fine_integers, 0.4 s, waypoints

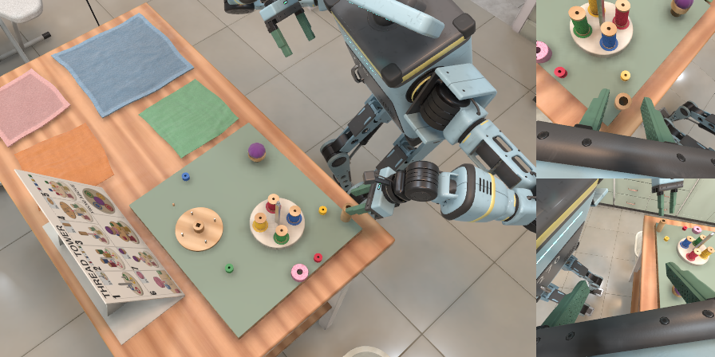R 326 -60 276, -21 74 -64, 83 48 28, 110. L 372 351 122, 43 -41 -80, -69 -72 0, 46. Base. Camera 816 772 1202, -22 -46 -86, -90 43 0
32558,-6047,27570,-10815,-21727,-8397,11000,37182,35054,12244,25787,-10388,8521,4620,0,0,0

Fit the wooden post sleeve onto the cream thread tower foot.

32608,-6078,27452,-10827,-21711,-8381,11000,37725,34471,7415,25743,-10617,8398,4620,0,1,0
